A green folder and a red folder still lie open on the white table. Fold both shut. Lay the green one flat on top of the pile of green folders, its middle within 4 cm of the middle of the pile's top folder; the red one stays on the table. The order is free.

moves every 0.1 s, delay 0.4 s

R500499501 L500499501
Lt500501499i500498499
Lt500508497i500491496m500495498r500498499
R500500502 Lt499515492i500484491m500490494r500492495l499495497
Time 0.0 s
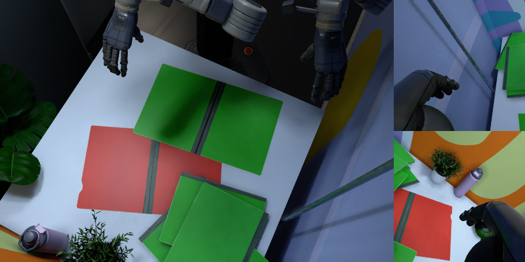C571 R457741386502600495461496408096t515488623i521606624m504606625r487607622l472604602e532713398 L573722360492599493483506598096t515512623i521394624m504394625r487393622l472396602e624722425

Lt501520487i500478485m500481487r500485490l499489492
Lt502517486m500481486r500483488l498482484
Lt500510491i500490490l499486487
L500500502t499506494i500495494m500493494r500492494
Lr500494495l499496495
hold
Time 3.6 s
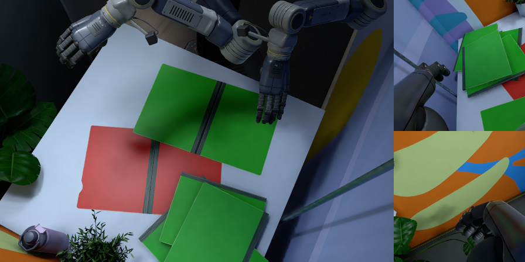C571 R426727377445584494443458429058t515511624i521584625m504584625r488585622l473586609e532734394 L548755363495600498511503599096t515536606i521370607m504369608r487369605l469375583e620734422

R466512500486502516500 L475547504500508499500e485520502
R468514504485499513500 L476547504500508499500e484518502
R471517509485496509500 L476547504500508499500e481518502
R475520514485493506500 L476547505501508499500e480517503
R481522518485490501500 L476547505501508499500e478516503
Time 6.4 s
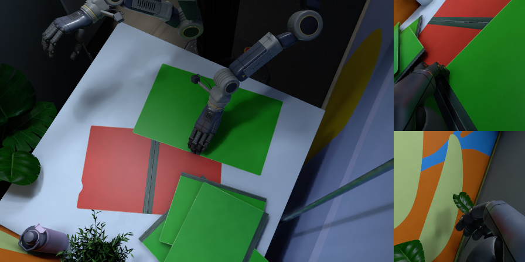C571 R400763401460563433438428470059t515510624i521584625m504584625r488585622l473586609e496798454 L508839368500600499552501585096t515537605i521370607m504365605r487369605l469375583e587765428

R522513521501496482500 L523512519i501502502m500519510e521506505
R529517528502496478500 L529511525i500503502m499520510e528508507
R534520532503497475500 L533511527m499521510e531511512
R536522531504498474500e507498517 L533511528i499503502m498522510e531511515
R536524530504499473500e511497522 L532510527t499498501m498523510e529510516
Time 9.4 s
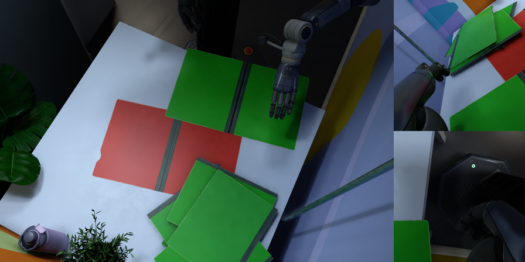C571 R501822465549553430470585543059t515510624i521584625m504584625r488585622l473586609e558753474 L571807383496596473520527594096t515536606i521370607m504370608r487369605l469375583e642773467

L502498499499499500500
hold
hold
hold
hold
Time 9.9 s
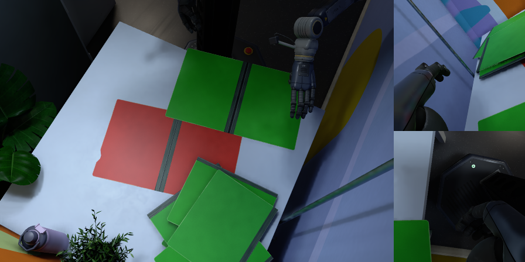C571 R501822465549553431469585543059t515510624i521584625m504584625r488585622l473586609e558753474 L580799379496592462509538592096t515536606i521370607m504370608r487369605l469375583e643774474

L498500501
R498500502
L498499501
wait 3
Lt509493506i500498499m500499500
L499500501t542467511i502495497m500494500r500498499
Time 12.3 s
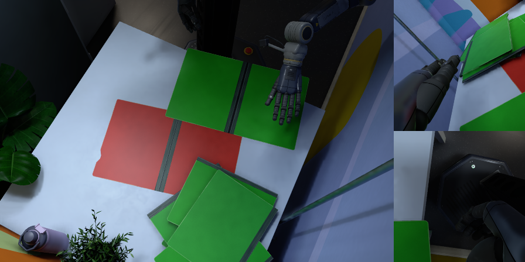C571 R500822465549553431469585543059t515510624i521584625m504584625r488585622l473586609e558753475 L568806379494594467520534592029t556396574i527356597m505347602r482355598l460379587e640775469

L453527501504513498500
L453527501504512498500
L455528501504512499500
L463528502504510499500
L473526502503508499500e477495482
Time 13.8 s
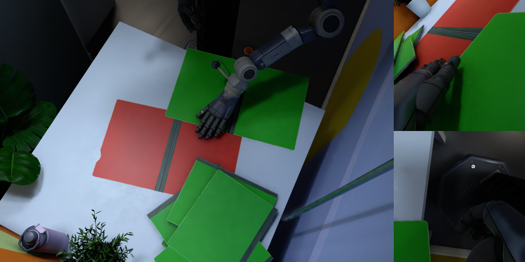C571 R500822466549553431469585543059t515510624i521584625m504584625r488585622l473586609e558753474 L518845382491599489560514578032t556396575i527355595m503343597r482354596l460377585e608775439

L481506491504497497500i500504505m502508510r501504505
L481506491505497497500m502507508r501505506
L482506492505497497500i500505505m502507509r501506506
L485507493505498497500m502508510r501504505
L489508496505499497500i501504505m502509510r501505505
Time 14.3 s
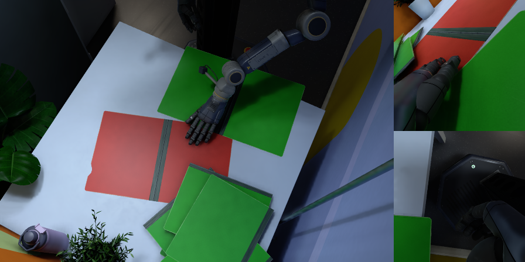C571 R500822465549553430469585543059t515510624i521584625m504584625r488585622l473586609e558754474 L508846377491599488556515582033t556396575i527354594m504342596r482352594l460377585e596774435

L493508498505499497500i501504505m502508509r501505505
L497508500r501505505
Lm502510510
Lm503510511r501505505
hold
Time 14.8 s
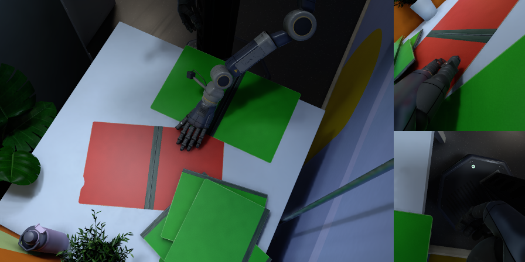C571 R500822465549553430469585543059t515510624i521584625m504584625r488585622l473586609e558754474 L500846372491599487552516584031t556396575i527356597m504344599r482355597l460377585e585771433

L501509503i500502502m503510510r501505505
L501505504505500497500m503510510r502505505
L501499504503500497500
L505489509501500498500i501500500e513498497
L510478516499501499500i500499499m502508508r501502503e526500499
L521476525i500498498m500502502r499497498e538506506
L532482533i500498498m498494494r499495495e545511515
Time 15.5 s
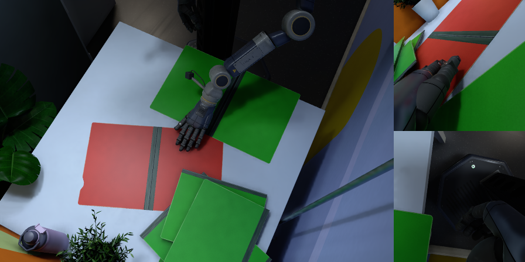C571 R500822465549553431469585543059t515510624i521584625m504584625r488585622l473586609e558754474 L499845371490599486551517585028t556396575i527359599m504347602r482357599l460377585e583771433

R500500501 L539491537501500500500m498492492r499495495e548514524
L541496539i500499499r499497497e547515531
L542498540e545513536
L542498540e543508537
L537502536e537503533
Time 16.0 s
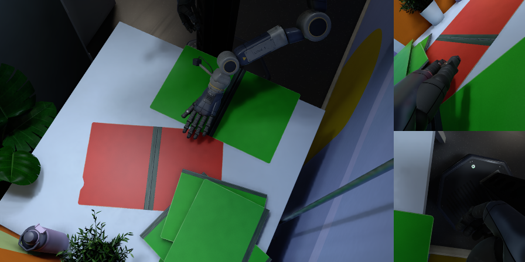C571 R500822465549553431469585543059t515510624i521584625m504584625r488585622l473586609e557754474 L508836381491598484551518584026t556396575i527357598m506353609r483358601l460377585e600775436

L529507530
L519514520502501498500
L511520511503500498500
L508522507503499498500
L508521508503499497500
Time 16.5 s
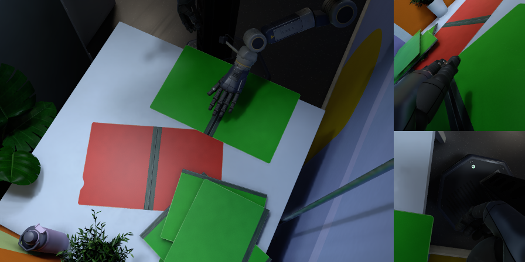C571 R500822465549553431469585543059t515510624i521584625m504584625r488585622l473586609e557754474 L529835400490598484551518584029t556396575i527356597m505347603r482355598l460377585e624781455

L513516510503498497500
L520511513503497497500r500500499
L525509515504496497500i499502503m498504505r499501501
L528508515504495497500i499503504m498507509r499503504
L526506513503495498500m497509511r499504505
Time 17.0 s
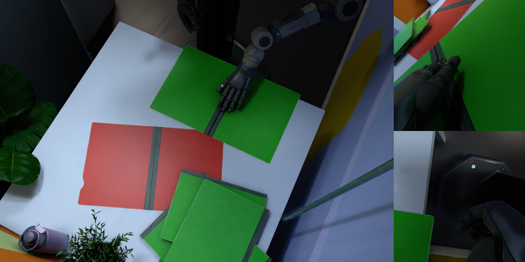C571 R500822465549553431469585543059t515510624i521584625m504584625r488585622l473586609e557754474 L538845409493599488551514585031t556396575i527356596m505344598r482354597l460377585e628782462

L522503511502496499500i498505507m497510513e515491507
L514495505501497500500i498505506m496511513r499505506
L505485499499499501500i498505505m497510512r500506506
L501472495498499502500i499503503m498508509r500503503
L502460492498498502500i501500499m500501501r501500500
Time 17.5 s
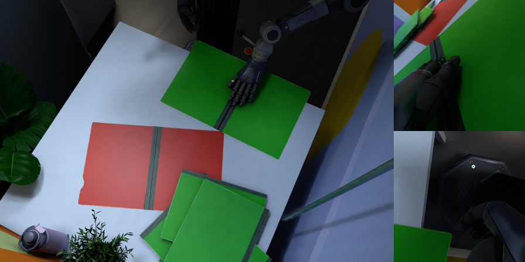C571 R500822465549553431469585543059t515510624i521584625m504584625r488585622l473586609e557754474 L549846416495599487547514587035t556396575i528352592m506340594r482351592l460377585e636779470

L510458486498495501500i501498498m501496496r500498498
L519461479496493501500m502495495
L527465472495490501500m501496496r500499499
L532469467494488501500
L533471466494487501500e509491504
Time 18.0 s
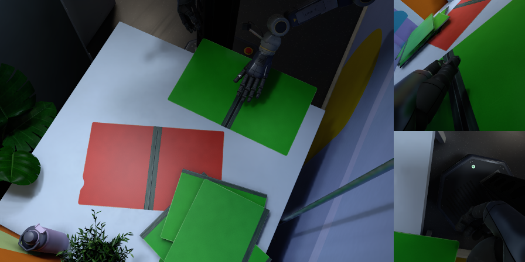C571 R500822465549553431469585543059t515510624i521584625m504584625r488585622l473586609e557754474 L553834415492598483544519588026t556396575i526358599m503352608r482357599l460377585e642774471

L533471466494487502500e508491503
L531471467493488502500e505494502
L530474469494489501500e503496501
L523480476495491501500e502497499
L515486484496494500500e501498499
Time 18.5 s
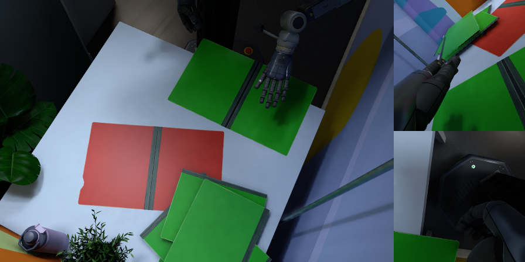C571 R500822465549553431469585543059t515510624i521584625m504584625r488585622l473586609e557754474 L566817400493596474528527592030t556396575i527356596m504347602r482355597l460377585e648768473

L507492492498497500500
L501497498
hold
hold
Re500502496
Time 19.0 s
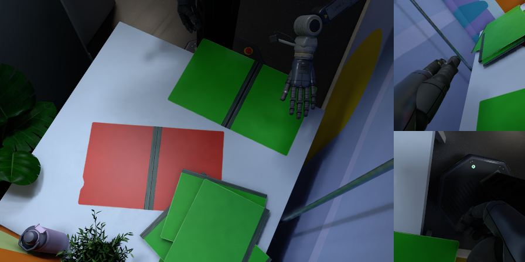C571 R500822465549553431469585543059t515510624i521584625m504584625r488585622l473586609e557754474 L582803383497593463508537592030t556396575i527356596m504346602r482355597l460377585e650765473

Re499508488
Re498513482
R499502501t500504500i500495500m500495500r500495500l500493500e497513483
R501506502498501498500e497508496
R504512504495501496500t500504500i500495500m500495500r500495500l500494500e496505508
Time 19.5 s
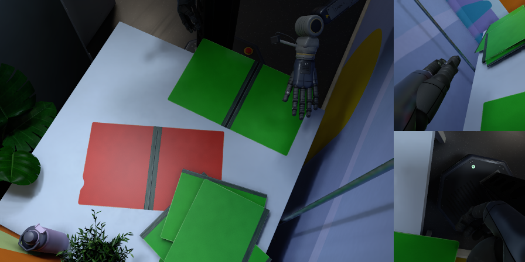C571 R500822465549553431469585543059t515510624i521584625m504584625r488585622l473586609e557754473 L583802382497593463507538592030t556396575i527356596m504346602r482355597l460377585e650765473

R506521506492502495500t500504500i500495500m500495500r500495500l500493500e493508512
R508528506490503494500t500504500i500495500m500495500r500495500l500493500
R510528502491503493500t500504500i500495500m500495500r500495500l500494500
R512523496492502494500t500504500i500496500m500495500r500495500l500494500e493511499
R513515489495501497500t500504500i500496500m500495500r500495500l500495500e500501495
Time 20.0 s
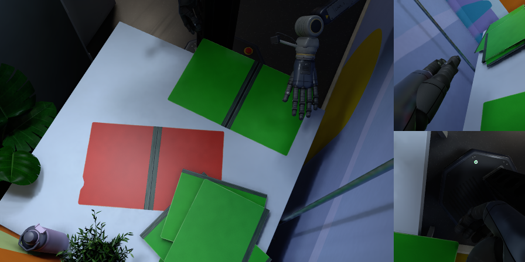C571 R502826466550547427473588539050t515513624i521579625m504579625r488580622l473579609e556759469 L583802382497593463507538592030t556396575i527356596m504346602r482355597l460377585e650765473

R513508484498501498500t500504500i500496500m500495500r500495500l500495500e507492494
R514503481t500505500i500496500m500495500r500495500l500495500
R513500480t500505500i500496500m500495500r500495500l500495500
R511499481t500505500i500496500m500495500r500495500l500495500
R509500483t500505500i500496500m500495500r500495500l500496500
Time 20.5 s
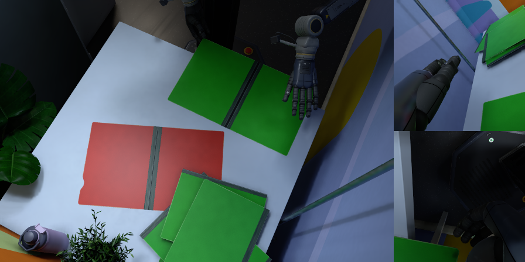C571 R508837463550531419483595526037t515519624i521572625m504571625r488572622l472569609e552764472 L583802382497593463507538592030t556396575i527356596m504346602r482355597l460377585e650765473

R507500488t500505500i500496500m500495500r500495500l500496500
R504499493t500505500i500496500m500495500r500495500l500496500e504492502
Rt500505500i500496500m500495500r500495500l500496500
R500500500t500505500i500496500m500495500r500495500l500496500
Rt500505500i500496500m500495500r500495500l500496500
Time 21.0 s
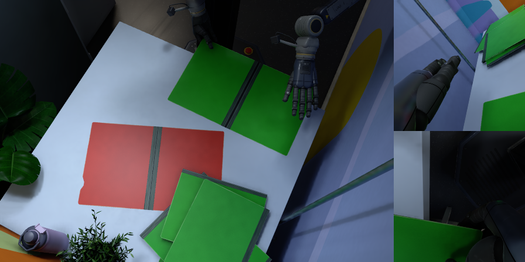C571 R515838452550531419484595526023t515526625i521566625m504563625r488564622l472562609e557758466 L583802382497593463507538592030t556396575i527356596m504346602r482355597l460377585e650765473

Rt500505500i500496500m500495500r500494500l500496500
Rt500505500i500496500m500494500r500494500l500496500
Rt499505500i500495500
Rt499505500i500495500
Rt500501499i500495500r500499499
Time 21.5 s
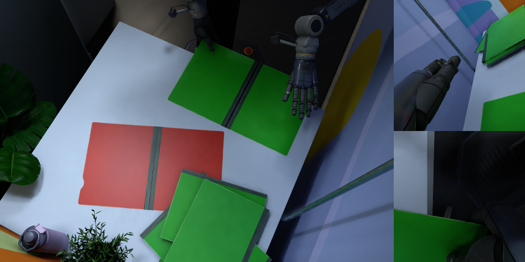C571 R516837451550531419484595526009t515534625i521560625m504556626r488556622l472556609e558756466 L583802382497593463507538592030t556396575i527356596m504346602r482355597l460377585e650766473

Rt500503499i500499500m500498499r500498499l500498500
Rt501513496i500496498m500495498r500497499l500497500
R498499500499500500500t502522492i499492496m500493497r501497499
R497497499497501499500t503527488i499489494m501491495r501495498
R496495498495501499500t503525489i499489495
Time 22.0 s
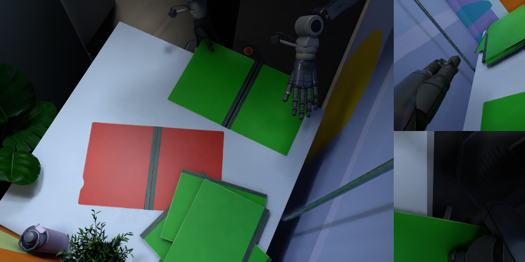C571 R516838451550531419484595526000t515537625i521553626m504552626r487553622l472552609e558756466 L583802382497593463507538592030t556396575i527356596m504346602r482355597l460377585e650766473

R494491496492502498500m501490495
R492488494488503496500
R490485493485504496500i499488495
R490484491484504496500e492508514
R490483491484504495500e492505519
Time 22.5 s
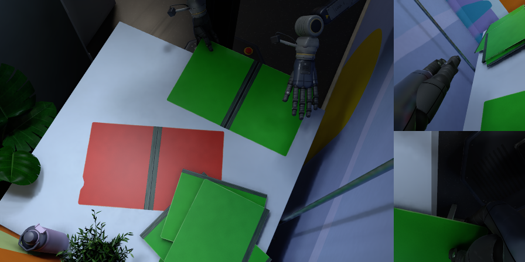C571 R515836450549526417485597521000t515541624i521552624m504551626r487551622l472550609e558756467 L583802382497593463507538592030t556396575i527356596m504346602r482355597l460377585e650766473

R489482490484504496500e492506513
R487480489485503497500e493505510
R486478487488502499500t501524489m501494497e495500514
R484473485491502501500e498498509
R481469484493501502500
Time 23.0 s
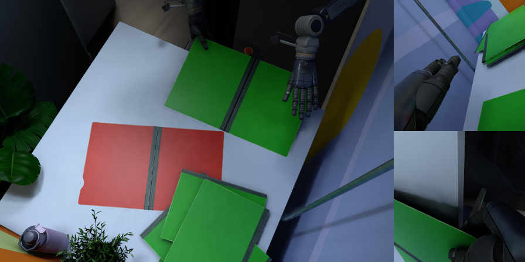C571 R510826445544497410493600493000t516541624i520553625m503549625r488548620l472550609e554761474 L583802382497593463507538592030t556396575i527356596m504346602r482355597l460377585e650766473

R480467483495500504500
R479465482496500505500e499498505
R478464481497500504500e497498511
R478465481497500504500e494504507
R478465480497500503500e492511502
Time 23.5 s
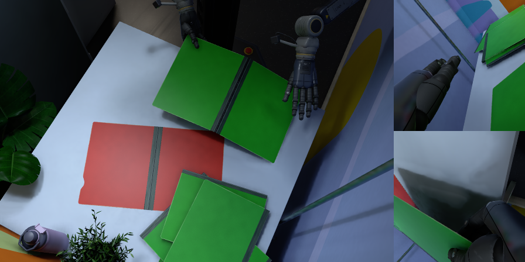C571 R501810437542481411491596475000t516541624i520553625m504549625r488548620l472550609e552762478 L583802382497593463507538592030t556396575i527356596m504346602r482355597l460377585e650765473

R479466479498499502500e488517501
R479466479t499524489i500487494e482520506
R479466479499499501500e476519516
R479468477498499501500e468522517
R479470476498498500500e459527515
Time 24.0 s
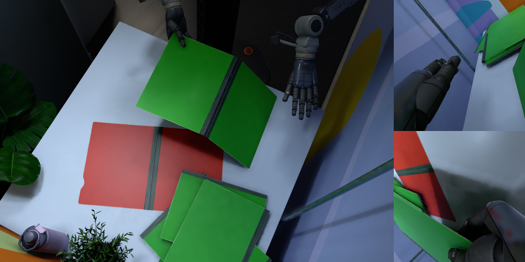C571 R489791426545481413483594471000t516541624i520553625m504549625r488548620l472550609e549764481 L583802382497593463507538592030t556396575i527356596m504346602r482355597l460377585e650765473

R478472473499498500500e449535504
R478476470499497500500
R479481471499497499500
R481485474499498499500
R486489481499499500500
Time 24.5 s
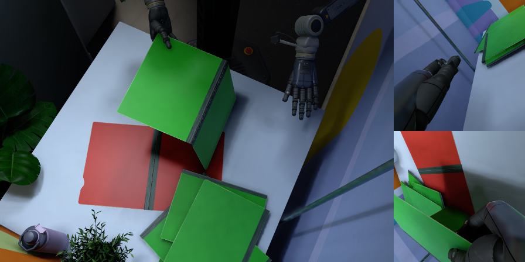C571 R478773413549481415482594469000t516541624i520553625m504549625r488548620l472550609e533777488 L583802382497593463507538592030t556396575i527356596m504346602r482355597l460377585e650765473

R492493489499499500500
R496496497
hold
hold
hold
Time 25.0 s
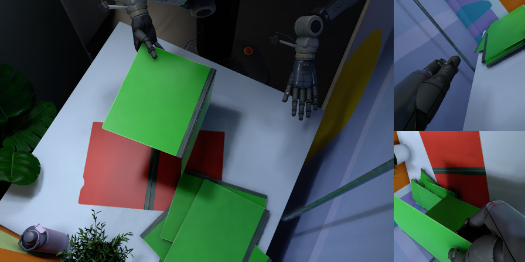C571 R469764399553481417484593468000t516541624i520553625m504550625r488548620l472550609e506794474 L583802382497593463507538592030t556396575i527356596m504346602r482355597l460377585e650765473

Rt498524489
hold
R500499501
hold
hold
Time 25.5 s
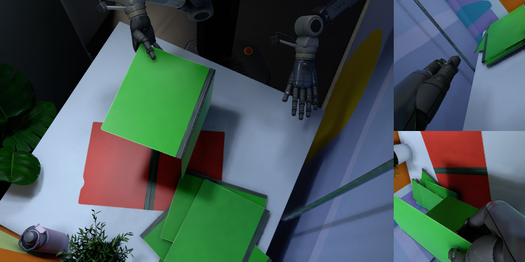C571 R468764398553481417484593468000t516541624i520553625m504550625r488548620l472550609e504795471 L583802382497593463507538592030t556396575i527356596m504346602r482355597l460377585e650765473

hold
R500500500
R498502496498499501500
R496504491497499502500
R494507483495498504500
R493509476494498506500
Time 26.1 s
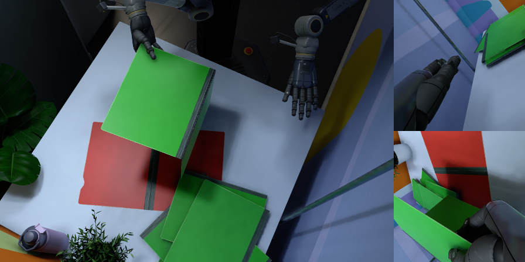C571 R468764398553481417484593468000t515541624i520553625m504550625r488548620l472550609e504795471 L583802382497593463507538592030t556396575i527356596m504346602r482355597l460377585e650765473

R499508473495498507500
R506506473496499507500
R515503476498500506500t497524489m501494497
R522500479500501505500
R525498479500501504500
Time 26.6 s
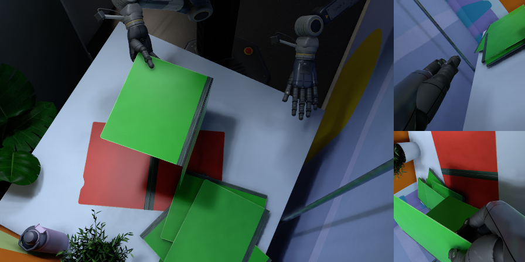C571 R466767391557479420479590461000t515541624i520553625m504550625r488548620l472550609e503796471 L583802382497593463507538592030t556396575i527356596m504346602r482355597l460377585e650765473

R525498479501501504500
R524499479501501504500
R524500478501501505500
R524500478501501505500
R524501478501502504500
